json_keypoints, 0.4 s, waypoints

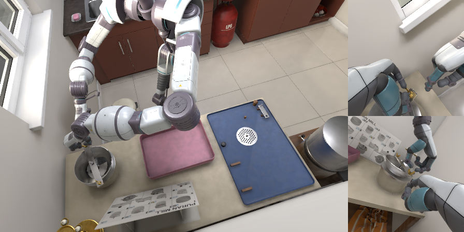R 655 -118 102, 22 14 -97, 83 50 26, 0, tips 45 96 117, 40 136 150, 8 50 80. L 749 -16 180, 0 1 -100, -73 69 1, 3, tips 24 -41 133, 27 -75 135, 9 -54 92. Base. Camera 752 675 1113, -37 -35 -86, -56 83 -9
{"right": {"points": [629.1, -134.9, 217.8, 646.9, -123.5, 99.2, 663.5, -113.4, 104.4], "thumb": [44.8, 96.1, 117.4], "index": [40.2, 136.4, 149.5], "middle": [7.8, 50.1, 80.4]}, "left": {"points": [749.5, -17.3, 300.0, 741.2, -8.4, 180.1, 757.7, -24.0, 179.9], "thumb": [24.1, -41.4, 133.0], "index": [26.8, -74.6, 135.2], "middle": [8.9, -54.3, 92.4]}, "base": [0.0, 0.0, 0.000]}

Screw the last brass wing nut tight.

{"right": {"points": [629.9, -134.8, 217.9, 647.5, -123.3, 99.4, 664.0, -113.2, 104.5], "thumb": [44.8, 95.9, 117.5], "index": [39.7, 136.3, 149.6], "middle": [7.8, 50.1, 80.3]}, "left": {"points": [747.5, -16.2, 300.2, 736.6, -13.3, 180.2, 759.2, -16.6, 180.2], "thumb": [23.8, -41.5, 132.7], "index": [26.4, -73.3, 134.5], "middle": [8.9, -54.3, 92.5]}, "base": [-0.1, 0.1, 0.000]}
